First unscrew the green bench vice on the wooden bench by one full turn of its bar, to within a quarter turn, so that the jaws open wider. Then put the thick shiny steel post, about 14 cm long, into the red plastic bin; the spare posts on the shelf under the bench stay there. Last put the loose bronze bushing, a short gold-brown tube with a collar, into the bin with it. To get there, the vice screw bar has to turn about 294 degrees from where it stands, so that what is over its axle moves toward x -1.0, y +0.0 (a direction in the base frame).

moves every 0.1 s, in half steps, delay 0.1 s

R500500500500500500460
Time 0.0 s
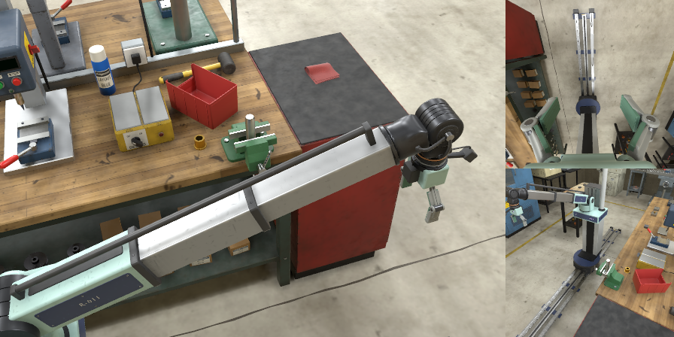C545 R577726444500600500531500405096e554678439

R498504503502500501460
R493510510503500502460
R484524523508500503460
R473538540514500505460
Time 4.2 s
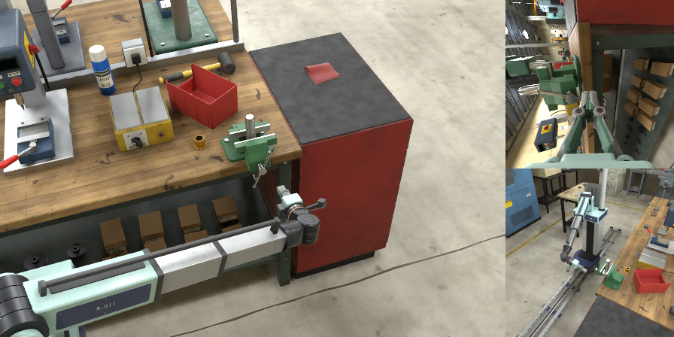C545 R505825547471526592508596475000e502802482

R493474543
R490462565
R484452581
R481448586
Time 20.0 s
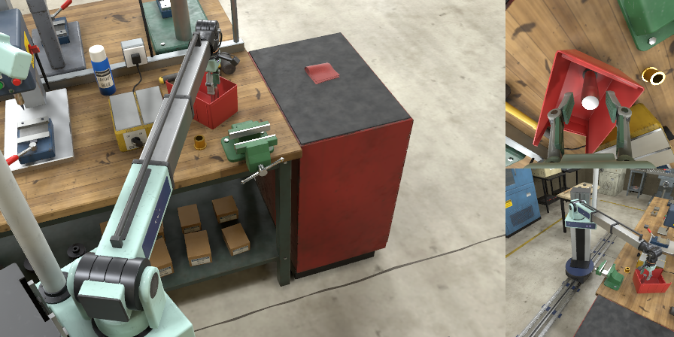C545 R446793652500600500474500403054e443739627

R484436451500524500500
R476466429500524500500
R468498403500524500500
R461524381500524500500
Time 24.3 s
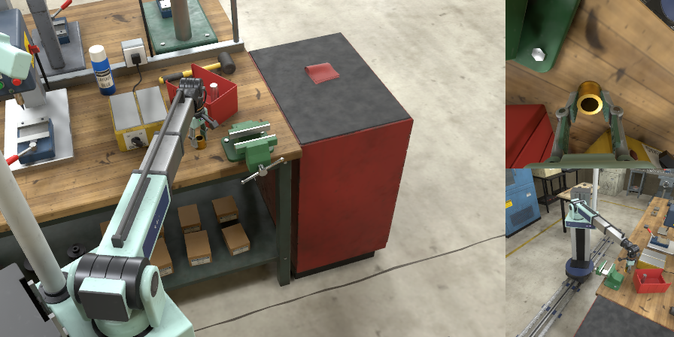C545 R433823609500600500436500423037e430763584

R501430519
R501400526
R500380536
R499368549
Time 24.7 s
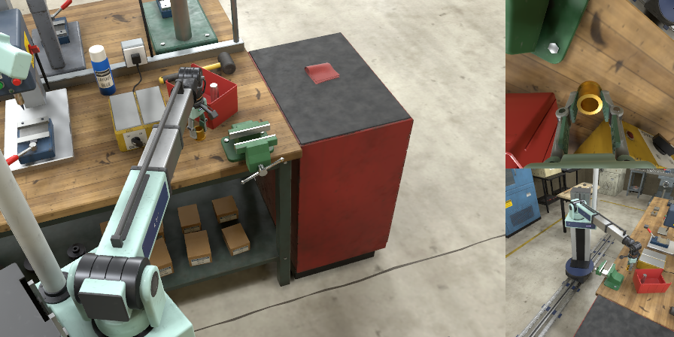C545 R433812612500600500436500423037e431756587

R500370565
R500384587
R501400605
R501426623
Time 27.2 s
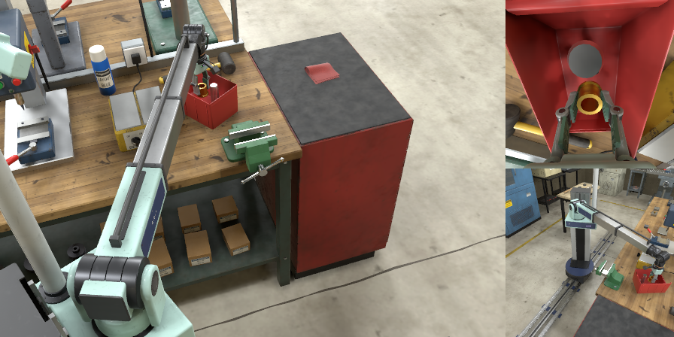C545 R433807663500600499434500424037e431748638

R499578498
R499554498
R499536498
R499520498
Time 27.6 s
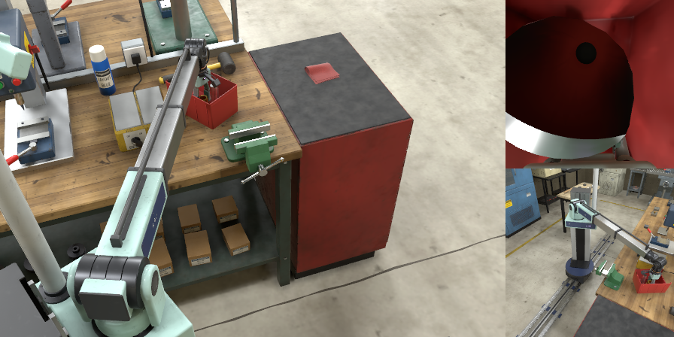C545 R433820663500600499434500425037e430761638

R500510500
hold
hold
hold
R500500500500502500516
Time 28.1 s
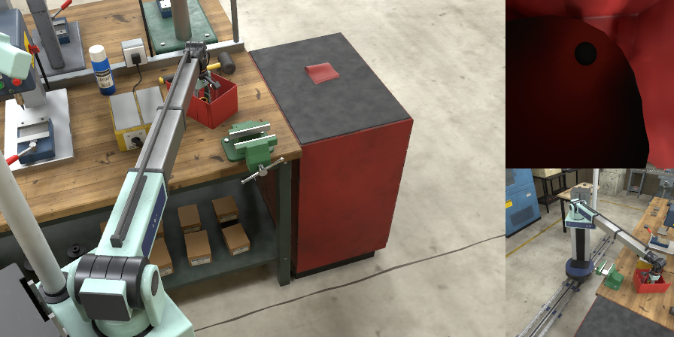C545 R433822663500600499434500425037e430763638

hold
hold
R500500500500500500500
R500496500
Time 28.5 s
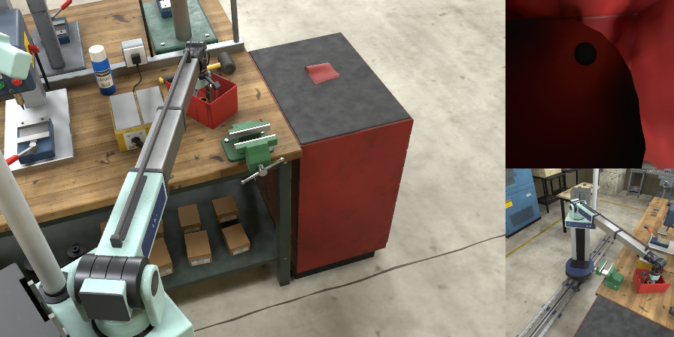C545 R433822663500600499433500425054e430763638

R500486500
R500468500
R500444500
R500416500
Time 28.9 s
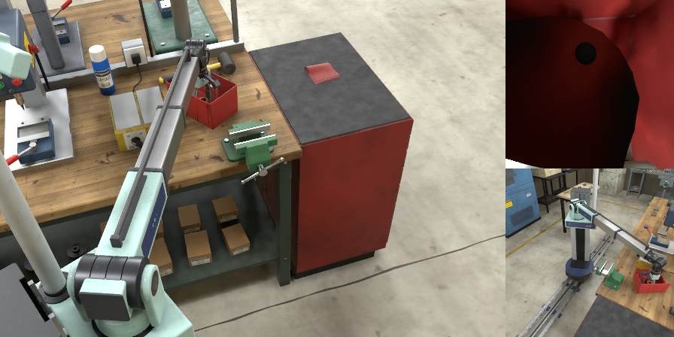C545 R433819663500600499434500425054e430762638

R499390498
R499370498500500500540
R499360498500500500540
R500356500500500500540
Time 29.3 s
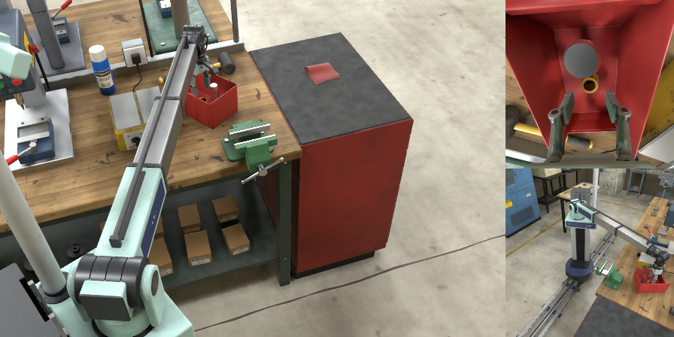C545 R433805663500600500434500425054e430748638

R500354500500500500540
R500364500500500500528
R500378500
R500404500
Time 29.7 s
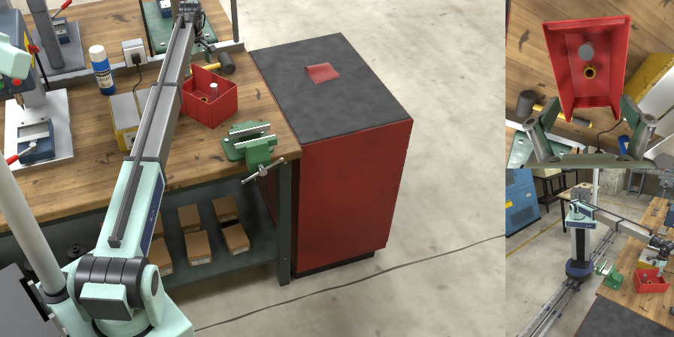C545 R433781663500600500434500425096e430729638

R500430500
R500456500
hold
hold
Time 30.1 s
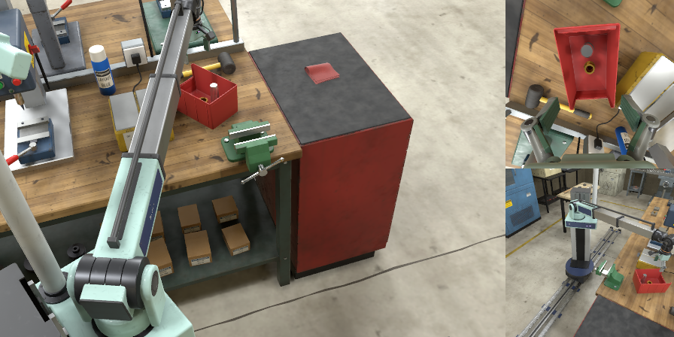C545 R433770663500600500434500425096e430717638

hold
hold
hold
hold
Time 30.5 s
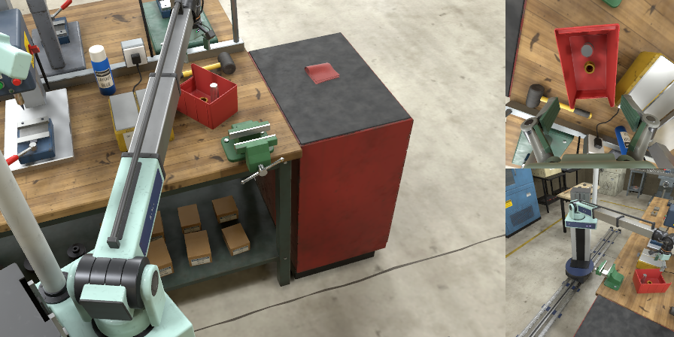C545 R433769663500600500434500425096e430716638

hold
hold
hold
hold
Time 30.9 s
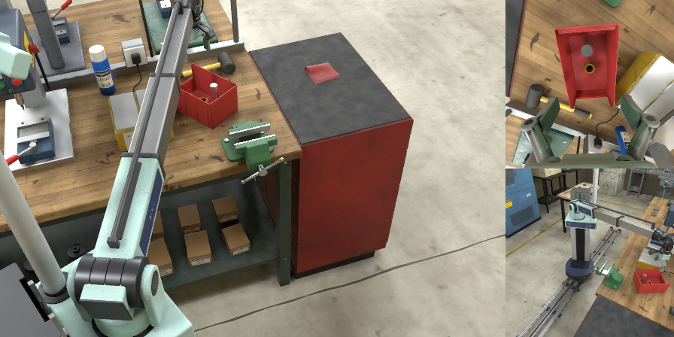C545 R433769663500600500434500425096e430716638

done
